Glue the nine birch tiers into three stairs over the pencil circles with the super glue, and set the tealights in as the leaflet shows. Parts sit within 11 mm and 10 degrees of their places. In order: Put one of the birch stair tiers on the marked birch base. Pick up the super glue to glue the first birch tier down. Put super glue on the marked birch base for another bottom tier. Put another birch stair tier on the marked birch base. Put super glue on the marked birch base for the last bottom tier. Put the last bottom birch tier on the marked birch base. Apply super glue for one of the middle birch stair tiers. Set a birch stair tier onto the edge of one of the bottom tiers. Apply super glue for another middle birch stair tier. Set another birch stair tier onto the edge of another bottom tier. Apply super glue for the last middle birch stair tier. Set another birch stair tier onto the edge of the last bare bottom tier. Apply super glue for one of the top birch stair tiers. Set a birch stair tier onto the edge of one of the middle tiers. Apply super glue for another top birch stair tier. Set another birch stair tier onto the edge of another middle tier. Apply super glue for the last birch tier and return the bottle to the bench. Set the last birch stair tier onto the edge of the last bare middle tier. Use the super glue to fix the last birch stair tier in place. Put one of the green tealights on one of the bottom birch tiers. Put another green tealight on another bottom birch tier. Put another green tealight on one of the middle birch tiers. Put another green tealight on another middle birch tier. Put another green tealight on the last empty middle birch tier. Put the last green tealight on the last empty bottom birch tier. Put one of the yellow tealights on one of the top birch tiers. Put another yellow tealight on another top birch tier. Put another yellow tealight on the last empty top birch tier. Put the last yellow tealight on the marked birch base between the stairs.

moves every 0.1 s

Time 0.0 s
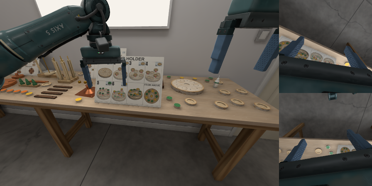C530 R555516310499600501401499485110e606485259 L469539338500600500401500485110e417516294 E492530

hold
R500499500 L500499500
R500495500e500495500 L500495500e500495500
R500490500e500489500 L500490500e500490500
R500485500e500484500 L500485500e500484500
R500481500e500481500 L500481500e500481500
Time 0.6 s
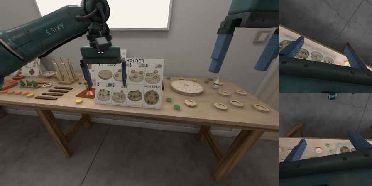C530 R555515310499600501401499485110e606484259 L469539338500600500401500485110e418515294 E492530

R500476500e499478500 L500476500e501478500
R500472500e498476500 L500472500e502475500
R500474500e498477500 L500473500e502475499
R500479500e500479500 L500478500e500478500
R500481500e501480500 L500481500e499480500
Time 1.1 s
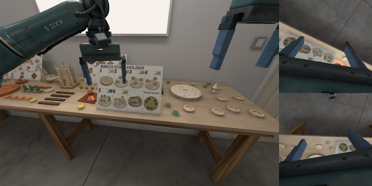C530 R555514310499600501401499485110e605484259 L469537338500600500401500485110e418515294 E492530

R500480500e500479500 L500480500e500480500
R500479500e500479500 L500480500e500479500
R500479500e500479500 L500479500e500479500
R500480500e501479500 L500480500e500480500
R500478500e500478500 L500478500e500478500
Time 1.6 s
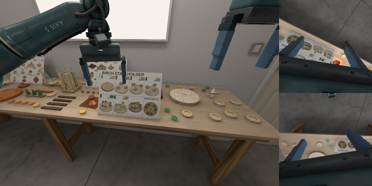C530 R555514310499600501401499485110e605484259 L469537338500600500401500485110e418515294 E492530

R500478500e500479500 L500478500e500478500
R500479500e500479500 L500478500e500479500
R500479500e500479500 L500479500e500479500
R500479500e500479500 L500480500e500479500
R500479500e500479500 L500480500e500479500
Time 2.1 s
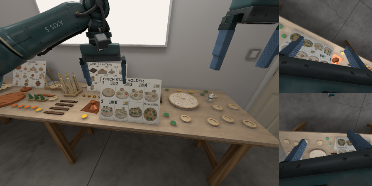C530 R555514310499600501401499485110e605484259 L469537338500600500401500485110e418515294 E492530

R500479500e500479500 L500479500e500479500
R500480500e500479500 L500479500e500479500
R500479500e500479500 L500479500e500479500
R500479500e500479500 L500479500e500479500
R500480500e501479500 L500480500e500480500
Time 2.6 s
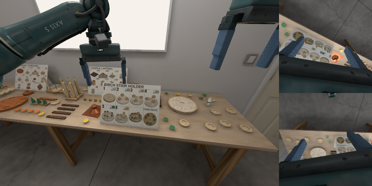C530 R555514310499600501401499485110e605484259 L469537338500600500401500485110e418515294 E492530

R500480500e500479500 L500479500e500479500
R500479500e500479500 L500480500e500479500
R500482500e501480500 L500483500e499481500
R500487500e503483500 L500488500e498485501
R500493500e502490500 L500493500e498491501
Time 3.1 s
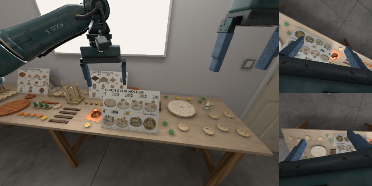C530 R555515310499600501401499485110e606484259 L469539338500600500401500485110e418516294 E492530

L500497500
hold
hold
hold
hold
B500501499
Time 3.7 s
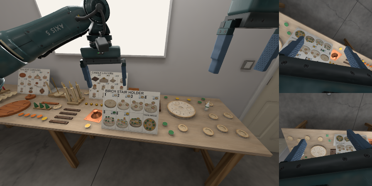C530 R555516310499600501401499485110e606485259 L469539338500600500401500485110e417516294 E492530

B500503497
B499505495
B499507494
B498508492
B498510490
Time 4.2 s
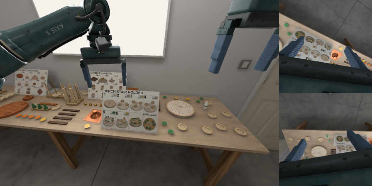C530 R555516310499600501401499485110e606484260 L469539338500600500401500485110e418516294 E492530

B498511488
B499513487
B498515486
B498517484
B497518482
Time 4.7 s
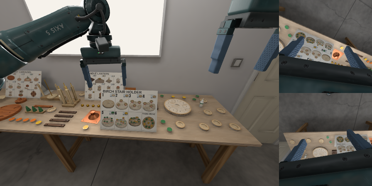C530 R555516310499600501401499485110e606485259 L469539338500600500401500485110e417516294 E492530

B497520481
B497521479
B497523478
B497524477
B496526475
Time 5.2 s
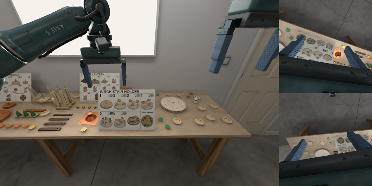C530 R555516310499600501401499485110e607485261 L469539338500600500401500485110e418516294 E492530

B496527473
B496528472
B496530471
B496531469
B496532468
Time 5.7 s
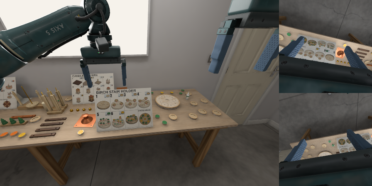C530 R555515310499600501401499485110e607485261 L469539338500600500401500485110e418516294 E492530

B496533468
B496535467
B495536465
B495536464
B495537464
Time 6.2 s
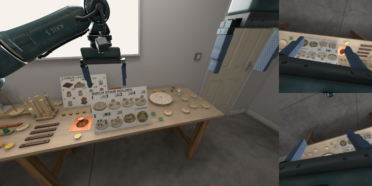C529 R555515310499600501401499485110e607485261 L469539338500600500401500485110e418516294 E492530

B496538463
B495540462
B495540461
B495541460
B495541460
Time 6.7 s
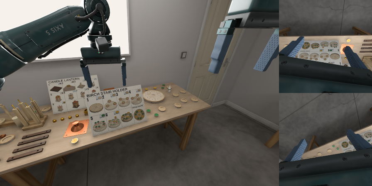C529 R555515310499600501401499485110e608485262 L469539338500600500401500485110e418516294 E492530

B495541459
B495542459
R500500500 B495542459
B495542459
B495542458
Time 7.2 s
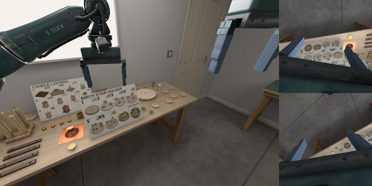C529 R555516310499600501401499485110e608485262 L469539338500600500401500485110e419516293 E492530

B495543458
B495543458
B495543458
B495543458
B494543458
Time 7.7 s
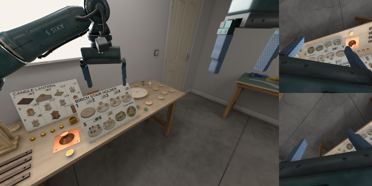C530 R555516310499600501401499485110e608485262 L469539338500600500401500485110e418516293 E492530

B494542459
B495542459
B495542460
B495541460
B495541460
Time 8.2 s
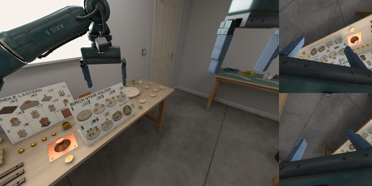C530 R555516310499600501401499485110e608485262 L469539338500600500401500485110e419516293 E492530

B495540461
B495540461
B495539462
B496538463
B496537463
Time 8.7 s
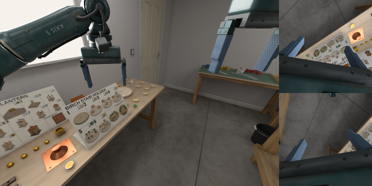C529 R555516310499600501401499485110e608485261 L469539338500600500401500485110e418516294 E492530

B495536464
B495536465
B495534467
B496533467
B496532468
